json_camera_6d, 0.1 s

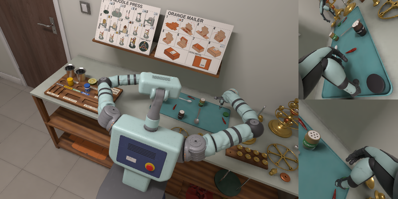R 509 36 1382, -9 71 70, 36 -63 68, 53, tips 12 7 104, 18 72 106, 3 72 105. L 74 -2 1411, -9 71 70, -100 -4 -9, 36, tips 13 -6 96, 13 -73 99, 5 -36 62. Base. Camera 1056, 9 -71 -70
{"right": {"position": [0.509, 0.036, 1.382], "rotation": [-0.928, -0.316, 0.199, 0.362, -0.633, 0.684], "gripper": 0.053, "thumb": [0.012, 0.007, 0.104], "index": [0.018, 0.072, 0.106], "middle": [0.003, 0.072, 0.105]}, "left": {"position": [0.074, -0.002, 1.411], "rotation": [0.033, 0.705, -0.708, -0.995, -0.043, -0.089], "gripper": 0.036, "thumb": [0.013, -0.006, 0.096], "index": [0.013, -0.073, 0.099], "middle": [0.005, -0.036, 0.062]}, "base": [0.000, 0.000, 0.000]}

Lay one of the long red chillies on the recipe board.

{"right": {"position": [0.509, 0.036, 1.382], "rotation": [-0.928, -0.315, 0.200, 0.362, -0.633, 0.684], "gripper": 0.053, "thumb": [0.012, 0.006, 0.104], "index": [0.018, 0.072, 0.106], "middle": [0.003, 0.072, 0.105]}, "left": {"position": [0.102, 0.003, 1.417], "rotation": [-0.081, 0.701, -0.709, -0.993, -0.120, -0.006], "gripper": 0.023, "thumb": [0.013, -0.017, 0.091], "index": [0.013, -0.063, 0.092], "middle": [0.005, -0.036, 0.062]}, "base": [0.000, 0.000, 0.000]}
